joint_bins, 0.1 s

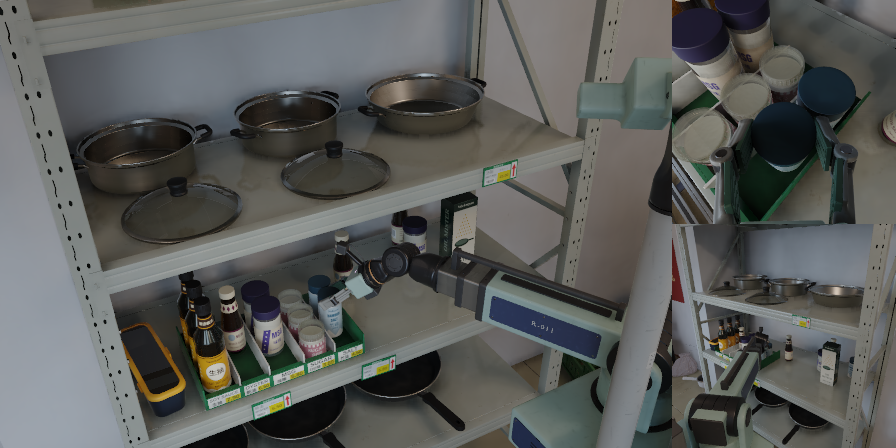R joints -29 92 31 31 18 -43 -23, 638 375 117, 57 55 -62, 69 -72 0, 56. Torso joints 628. Base. Camera -533 889 1075, 78 -36 -51, -44 -89 -5

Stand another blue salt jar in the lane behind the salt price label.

128 128 128 128 128 128 128 124 128 128 128 128
